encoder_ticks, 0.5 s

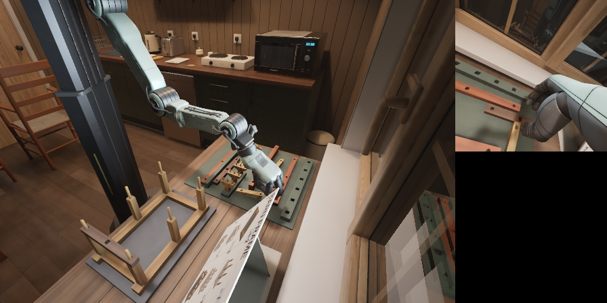R joints 37 30 66 2 -59 3, 659 -402 37, 4 6 -100, 77 -64 -1, 39, tips 19 27 148, 31 85 150, 8 85 150, -14 48 80. Torso joints 715. Base. Camera 533 -960 594, -1 82 -57, 100 1 -2
2473,2393,2794,2075,1375,2087,39,19,27,148,31,85,150,8,85,150,-14,48,80,715,0,0,2048

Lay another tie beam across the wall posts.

2496,2425,2703,2136,1422,1904,40,19,26,148,30,85,150,8,86,149,-13,48,79,715,0,0,2048
